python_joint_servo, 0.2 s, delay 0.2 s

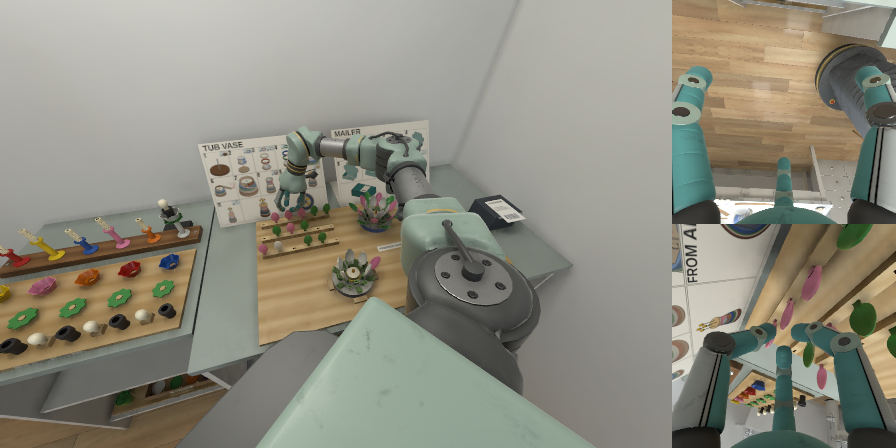R joints 80 58 -86 70 -106 80 22, 591 -424 101, 22 23 -95, -81 58 -5, 19, tips 0 -18 147, 15 9 146, -15 9 146. L joints 115 44 -100 74 -120 127 -105, 554 333 340, 0 0 -100, 0 -100 0, 142, tips 0 82 147, 71 -41 147, -71 -41 147. Torso joints 375. Base. Head -51 45. Camera 78 -64 612, 45 -55 -70, -77 -63 0
right.servo_j([1.391, 1.005, -1.504, 1.228, -1.849, 1.403, 0.391])
right.gripper.move(0.019)
right.move_thumb(0.000, -0.018, 0.147)
right.move_index(0.015, 0.009, 0.146)
right.move_middle(-0.015, 0.009, 0.146)
left.servo_j([2.004, 0.761, -1.743, 1.296, -2.096, 2.222, -1.825])
left.gripper.move(0.142)
left.move_thumb(0.000, 0.082, 0.147)
left.move_index(0.071, -0.041, 0.147)
left.move_middle(-0.071, -0.041, 0.147)
torso.move(0.375)
base.move(0.000, 0.000, 0.000)
head.move(-0.887, 0.777)

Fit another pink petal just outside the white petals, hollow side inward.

right.servo_j([1.347, 1.003, -1.494, 1.223, -1.842, 1.350, 0.399])
right.move_index(0.015, 0.009, 0.147)
